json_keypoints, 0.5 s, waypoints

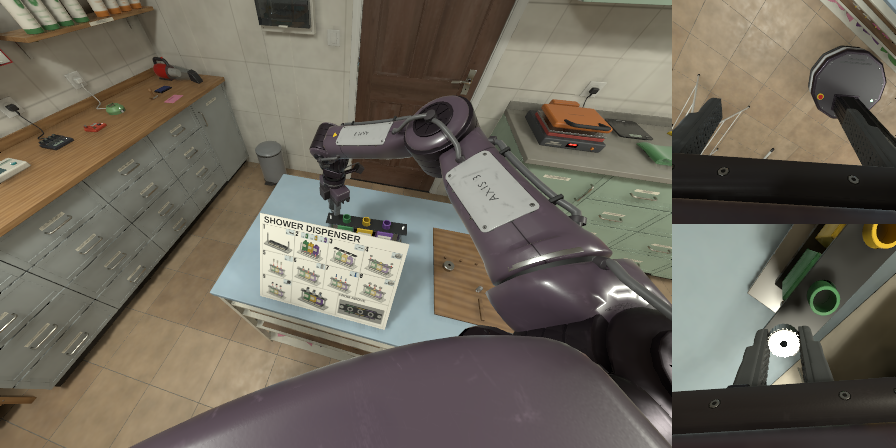R 628 -173 168, 0 0 -100, -97 -25 0, 25. L 326 485 456, 0 0 -100, 0 -100 0, 110. Base. Head -17 52. Camera 128 -21 752, 59 -19 -79, -30 -95 0
{"right": {"points": [628.1, -172.8, 287.7, 649.7, -167.4, 167.6, 605.9, -178.6, 167.7]}, "left": {"points": [326.1, 485.4, 576.5, 325.8, 420.2, 456.6, 325.9, 550.2, 456.3]}, "base": [0.0, 0.0, 0.000], "head": [-0.304, 0.906]}

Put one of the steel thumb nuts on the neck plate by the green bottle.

{"right": {"points": [625.2, -161.8, 286.5, 634.6, -159.5, 166.5, 615.2, -164.5, 166.6]}, "left": {"points": [326.0, 485.3, 576.5, 325.7, 420.1, 456.6, 325.8, 550.1, 456.4]}, "base": [0.0, -0.1, 0.001], "head": [-0.301, 0.906]}
